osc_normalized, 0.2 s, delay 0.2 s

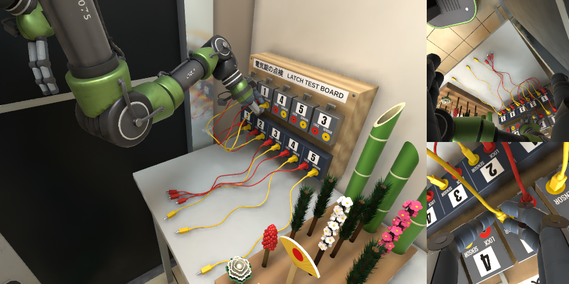R 432 -594 1022, 42 -62 -66, 90 18 40, 8, tips 0 -12 145, 12 13 147, -12 13 147. L 309 -92 1183, 8 -21 -97, 96 -26 14, 126, tips 0 75 145, 12 -74 147, -12 -74 147. Base. Camera -282 -404 1370, 83 -4 -56, -5 -100 0

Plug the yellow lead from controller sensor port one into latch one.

[0.000, 0.000, 0.000, 0.013, 0.002, 0.000, 1.00, 0.000, -0.021, 0.001, 0.000, -0.018, 0.001, 0.000, -0.023, -0.001, -0.001, 0.002, 0.000, 0.000, 0.000, 0.000, -1.00, 0.000, 0.000, 0.000, 0.000, 0.000, 0.000, 0.000, 0.000, 0.000, 0.000, 0.000, 0.000]
